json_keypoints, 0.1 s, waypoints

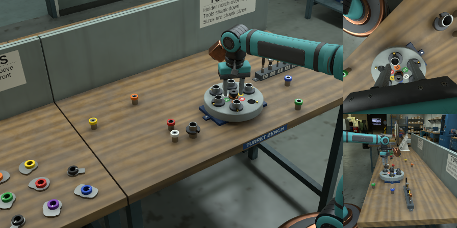R 527 165 134, 1 0 -100, 37 93 0, 48. Base. Camera -675 1038 1102, 72 -37 -59, -47 -88 -3
{"arm": {"points": [525.5, 164.8, 253.9, 513.9, 133.3, 133.8, 539.3, 196.3, 134.0]}, "base": [0.0, 0.0, 0.000]}

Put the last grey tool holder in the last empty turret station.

{"arm": {"points": [520.5, 272.5, 247.1, 508.6, 241.0, 127.0, 534.1, 304.0, 127.2]}, "base": [-0.1, -0.2, 0.000]}
